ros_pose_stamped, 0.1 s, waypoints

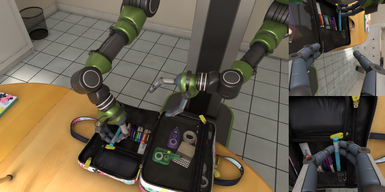R 628 -198 48, 12 2 -99, 10 -99 -1, 8, tips 0 -13 145, 12 13 146, -12 11 146. L 460 -92 111, 34 -67 -66, -17 -73 66, 85, tips 0 52 146, 12 -50 147, -12 -50 147. Camera 991 77 715, -63 -28 -72, -40 92 0
right_pose: {position: {x: 0.6283, y: -0.1977, z: 0.0477}, orientation: {x: -0.997, y: -0.051, z: -0.059, w: 0.007}}
right_gripper: {position: 0.0084}
right_thumb: {thumb_x: 0.0000, thumb_y: -0.0132, thumb_z: 0.1448}
right_index: {index_x: 0.0115, index_y: 0.0131, index_z: 0.1464}
right_middle: {middle_x: -0.0115, middle_y: 0.0114, middle_z: 0.1462}
left_pose: {position: {x: 0.4597, y: -0.0922, z: 0.1107}, orientation: {x: 0.911, y: -0.015, z: 0.191, w: 0.366}}
left_gripper: {position: 0.0849}
left_thumb: {thumb_x: 0.0000, thumb_y: 0.0517, thumb_z: 0.1455}
left_index: {index_x: 0.0115, index_y: -0.0501, index_z: 0.1467}
left_middle: {middle_x: -0.0115, middle_y: -0.0504, middle_z: 0.1467}

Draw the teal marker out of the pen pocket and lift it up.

right_pose: {position: {x: 0.6286, y: -0.1979, z: 0.0474}, orientation: {x: -0.997, y: -0.051, z: -0.058, w: 0.007}}
right_gripper: {position: 0.0000}
right_thumb: {thumb_x: 0.0000, thumb_y: -0.0019, thumb_z: 0.1406}
right_index: {index_x: 0.0115, index_y: 0.0014, index_z: 0.1416}
right_middle: {middle_x: -0.0115, middle_y: 0.0019, middle_z: 0.1425}
left_pose: {position: {x: 0.4595, y: -0.0915, z: 0.1106}, orientation: {x: 0.911, y: -0.018, z: 0.194, w: 0.363}}
left_gripper: {position: 0.0842}
left_thumb: {thumb_x: 0.0000, thumb_y: 0.0508, thumb_z: 0.1451}
left_index: {index_x: 0.0115, index_y: -0.0505, index_z: 0.1467}
left_middle: {middle_x: -0.0115, middle_y: -0.0498, middle_z: 0.1463}
